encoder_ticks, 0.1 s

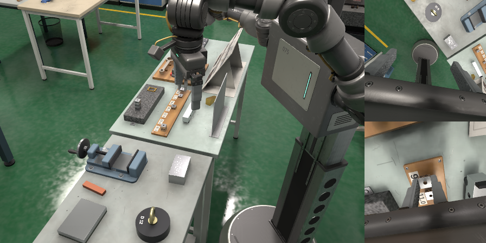R joints 71 86 -117 85 -43 3 -142, 276 -680 890, 1 0 -100, -79 62 -1, 23. L joints 142 -8 -144 56 -85 74 129, 567 125 1442, 0 0 -100, 0 -100 0, 110. Torso joints 887. Base. Camera 824 780 1914, -27 -73 -63, -94 35 1
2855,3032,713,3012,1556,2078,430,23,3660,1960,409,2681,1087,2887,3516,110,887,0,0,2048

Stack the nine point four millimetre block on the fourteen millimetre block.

2899,3015,760,3023,1463,2063,451,1,3657,1955,397,2675,1093,2897,3515,110,887,0,0,2048
